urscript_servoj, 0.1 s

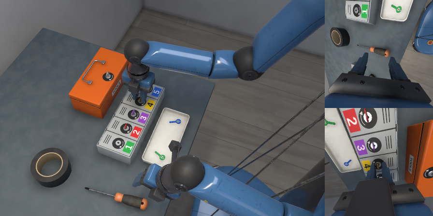R joints -10 16 82 0 -98 -75, 526 -139 88, -1 0 -100, 100 -9 -1, 20. L joints -7 -20 124 0 -79 92, 399 175 133, 42 -6 -90, -90 7 -43, 60. Torso joints 783. Camera 303 460 992, 13 -53 -84, -96 -27 3
servoj([-0.1711, 0.2729, 1.4266, 0.0010, -1.7068, -1.3048]) # right
rq_move(201) # right
servoj([-0.1272, -0.3571, 2.1722, 0.0012, -1.3739, 1.6136]) # left
rq_move(92) # left
set_torso([0.783])

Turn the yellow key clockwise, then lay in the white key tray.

servoj([-0.1683, 0.2695, 1.3952, 0.0052, -1.6667, -1.3053]) # right
rq_move(255) # right
servoj([-0.1258, -0.3561, 2.1703, 0.0022, -1.3739, 1.6124]) # left
